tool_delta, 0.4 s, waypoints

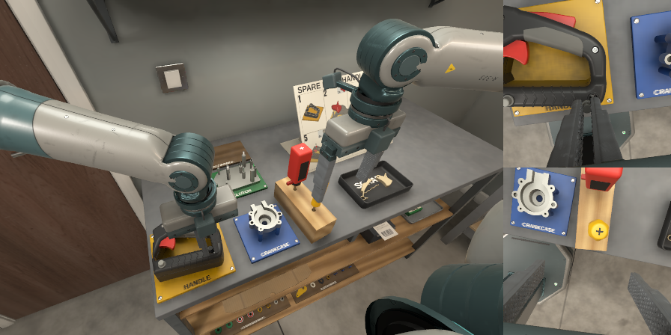R 187 365 322, 1 100 0, 90 0 44, 110. L -94 492 247, 0 100 -1, 92 0 39, 11. Base. Head -24 44. Camera 595, 0 70 72, 100 0 0

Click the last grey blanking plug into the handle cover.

R499499500 L504509503499501500489 B500500500
